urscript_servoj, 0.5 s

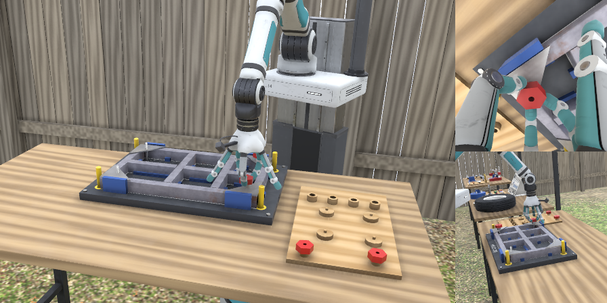R joints -15 42 101 1 37 171, 583 140 73, 0 1 -100, -92 -40 0, 32, tips 0 -24 145, 98 -32 142, 14 20 145, -15 20 146, -95 -31 143. Torso joints 796. Base. Camera 1562 786 597, -76 -55 -35, -59 80 2
servoj([-0.2574, 0.7330, 1.7648, 0.0106, 0.6415, 2.9801])
rq_move(203)
set_thumb([0.000, -0.024, 0.145])
set_index([0.098, -0.032, 0.142])
set_middle([0.014, 0.020, 0.145])
set_ring([-0.015, 0.020, 0.146])
set_little([-0.095, -0.031, 0.143])
set_torso([0.796])
set_base([0.000, 0.000, 0.0000])

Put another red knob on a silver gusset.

servoj([-0.2598, 0.7333, 1.7701, -0.0013, 0.6402, 2.6176])
rq_move(198)
set_thumb([0.000, -0.026, 0.145])
set_index([0.099, -0.032, 0.142])
set_middle([0.015, 0.020, 0.145])
set_ring([-0.016, 0.022, 0.146])
set_little([-0.096, -0.031, 0.143])
set_base([0.000, 0.000, 0.0001])
